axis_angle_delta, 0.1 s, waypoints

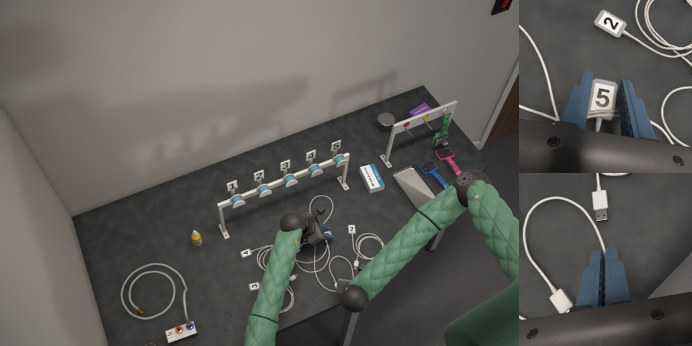R 584 -9 16, 55 -34 -77, -53 -85 0, 3. L 776 2 44, -3 -68 -73, -100 4 0, 27. Camera -82 525 1860, 54 -17 -82, -35 -94 -4

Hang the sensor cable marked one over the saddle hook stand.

right position: 0.6 -1.2 2.9; rotation: 0.94 -0.09 0.32 0.2; gripper: 0.6
left position: -0.2 0.8 1.6; rotation: 1.00 -0.03 0.01 5.0; gripper: 2.1
